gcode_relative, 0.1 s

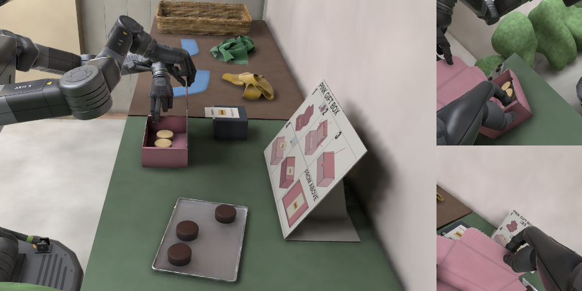R 624 1 243, 37 -4 -93, 93 -9 37, 0, tips 15 42 124, 22 54 125, 7 54 126, -10 40 63, -21 39 57. L 540 134 56, -2 -30 -95, 6 95 -30, 4, tips 15 -37 124, 22 -55 126, 8 -56 125, -10 -40 61, -21 -40 55. Base. Camera 517 -1250 760, 15 85 -50, 99 -14 6

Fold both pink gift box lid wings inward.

T1 G91 G1 X-5.4 Y0.3 Z-3.5 A-0.7 B-5.3 C0.1 S0.0
T1 M100 (little) 0.4 0.7 -1.2
T2 G91 G1 X-0.4 Y0.0 Z0.3 A0.0 B0.0 C0.0 S0.0
T2 M100 (ring) 0.0 -0.5 -1.6
